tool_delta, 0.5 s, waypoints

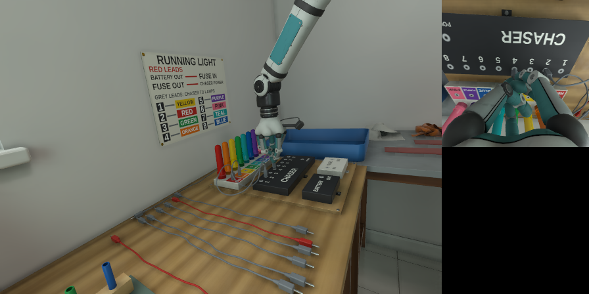R 153 244 713, 0 100 0, -100 0 -3, 18, tips 0 29 99, 9 -1 146, 6 -9 116, -6 -10 116, -8 -1 145. Base. Camera 319, -3 24 97, 99 13 0

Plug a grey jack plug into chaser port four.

R500499506500500500501t500499501i489502494m489498490r511499490l515498491 B500500500
